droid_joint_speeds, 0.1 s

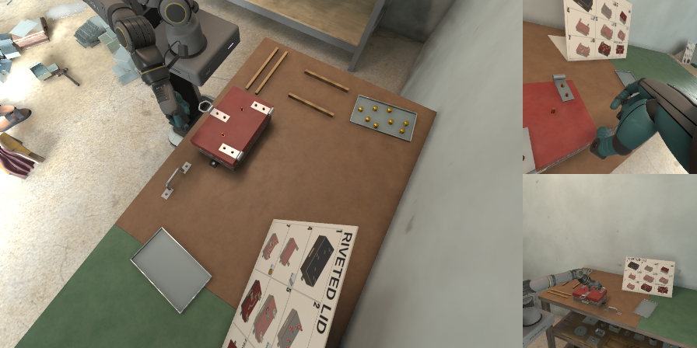R joints 133 52 103 117 -71 43 56, 364 -326 148, 29 13 -95, 57 -82 6, 20, tips 14 17 90, 14 62 92, 5 37 62. Torso joints 502. Base. Camera 723 -528 702, -19 29 -94, 85 52 -1

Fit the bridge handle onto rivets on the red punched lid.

[-0.43, 0.67, -0.15, -0.75, 0.18, 0.26, -1.75, 0.79, 0.000, 0.020, 0.000, 0.000, -0.012, 0.000, 0.000, 0.000, 0.000, 0.000, 0.000, 0.000, 0.00]
